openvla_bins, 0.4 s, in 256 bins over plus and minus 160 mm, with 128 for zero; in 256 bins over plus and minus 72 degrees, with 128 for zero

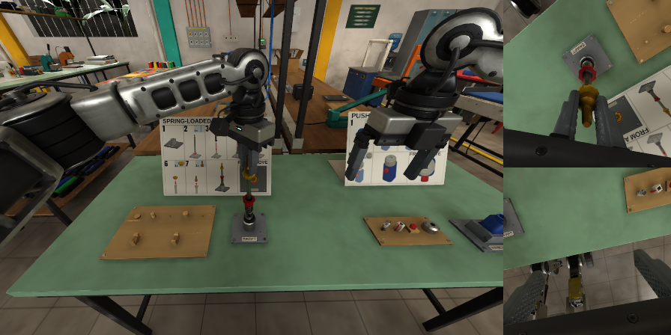R 254 10 344, 0 80 59, 100 -1 1, 110. L -8 -2 427, 0 81 59, -68 -43 59, 20. Base. Camera 502, 0 -80 -59

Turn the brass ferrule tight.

128 128 128 128 128 128 255 128 128 128 128 127 127 72 128 128 128
